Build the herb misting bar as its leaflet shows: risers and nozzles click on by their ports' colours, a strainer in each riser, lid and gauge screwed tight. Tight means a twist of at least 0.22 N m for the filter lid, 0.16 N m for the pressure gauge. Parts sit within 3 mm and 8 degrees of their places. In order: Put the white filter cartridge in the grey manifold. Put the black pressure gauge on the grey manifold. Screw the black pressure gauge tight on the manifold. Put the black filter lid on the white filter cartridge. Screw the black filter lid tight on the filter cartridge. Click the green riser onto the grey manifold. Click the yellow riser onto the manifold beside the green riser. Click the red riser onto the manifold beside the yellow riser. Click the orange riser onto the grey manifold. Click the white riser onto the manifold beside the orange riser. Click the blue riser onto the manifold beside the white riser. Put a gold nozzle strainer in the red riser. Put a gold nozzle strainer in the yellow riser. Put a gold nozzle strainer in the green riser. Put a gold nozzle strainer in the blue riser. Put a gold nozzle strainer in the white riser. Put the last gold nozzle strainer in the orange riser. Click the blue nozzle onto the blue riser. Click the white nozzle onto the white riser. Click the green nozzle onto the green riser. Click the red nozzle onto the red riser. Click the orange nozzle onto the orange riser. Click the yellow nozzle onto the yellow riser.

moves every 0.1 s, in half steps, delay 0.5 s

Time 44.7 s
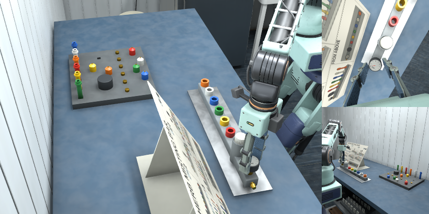C538 R558686430501600501548499588052e593593507

R502502500500508500500
R502502500500548500495
R502502500500588498500e518500489
R502502500500606498500
R502502500500610500500
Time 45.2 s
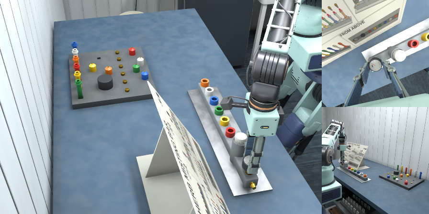C538 R558686430501600500501500600042e591593509

R502502498500610500500
R500502498500610500500
R500500498500610500500
R500500498500610500500
R500500498500610500500
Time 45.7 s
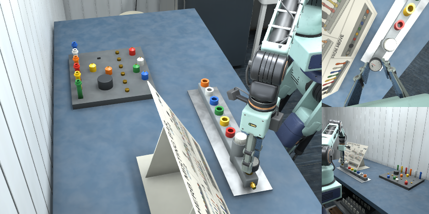C538 R558686430501600500569499572042e595593507

R500500498500610500500
R500500498500612500500
R500500498500612500500
R500500498500610502500e522504490
R500500498498610502500
